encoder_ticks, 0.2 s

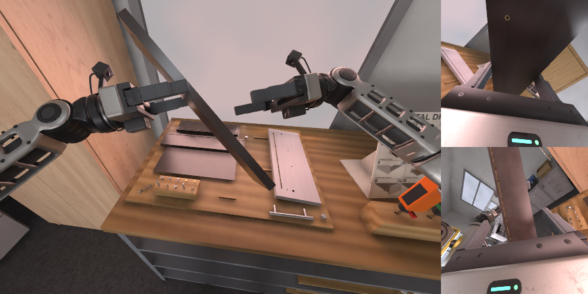R joints 55 50 -44 97 146 -67 -27, 429 -93 380, -15 98 -8, 77 7 -64, 110. L joints 48 49 -45 114 137 -31 -21, 437 32 401, 18 -98 11, -77 -7 63, 87. Torso joints 480. Base. Camera 124 -8 540, 75 -8 -66, -10 -99 0
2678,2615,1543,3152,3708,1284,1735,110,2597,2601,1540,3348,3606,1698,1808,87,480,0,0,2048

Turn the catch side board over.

2677,2616,1543,3152,3709,1283,1735,110,2596,2599,1541,3349,3607,1701,1808,66,480,0,0,1977
